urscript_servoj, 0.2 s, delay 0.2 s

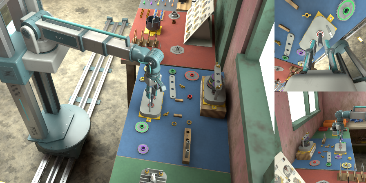R joints 18 93 111 111 0 -93 32, 694 -213 122, -1 0 -100, -77 -64 1, 25. Torso joints 628. Camera 788 -1183 1134, -12 69 -72, 99 17 0
servoj([0.3186, 1.6172, 0.111, 0.111, -0.0019, -1.6255, 0.5603])
rq_move(189)
set_torso([0.628])

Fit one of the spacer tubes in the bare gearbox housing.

servoj([0.3584, 1.6795, 0.138, 0.138, -0.0021, -1.6869, 0.5200])
rq_move(173)
